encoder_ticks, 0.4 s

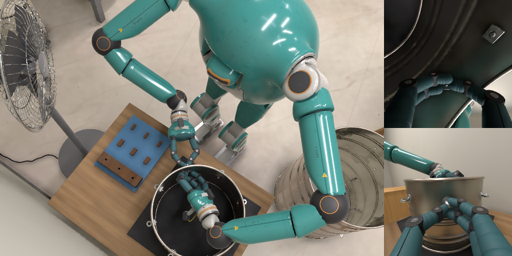R joints 83 35 -101 116 125 57 26, 417 139 130, 56 83 5, 83 -56 1, 0, tips 0 -5 143, 12 7 147, -12 -1 143. L joints 77 76 -74 92 -20 67 -70, 436 159 134, -29 -88 -37, 46 -47 75, 2, tips 0 11 129, 12 -1 128, -12 -16 131. Torso joints 421. Base. Camera 644 344 1253, -27 -24 -93, -74 68 4
2995,2449,895,3368,3468,2701,2341,0,0,-5,143,12,7,147,-12,-1,143,2919,2908,1205,3092,1824,2809,1247,2,0,11,129,12,-1,128,-12,-16,131,421,0,0,2048

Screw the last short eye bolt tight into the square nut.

2891,2463,1034,3412,3571,2612,2721,0,0,15,130,12,-15,135,-12,-12,136,2918,2910,1205,3096,1823,2804,1247,0,0,4,124,12,-2,128,-12,-8,127,421,0,0,2048
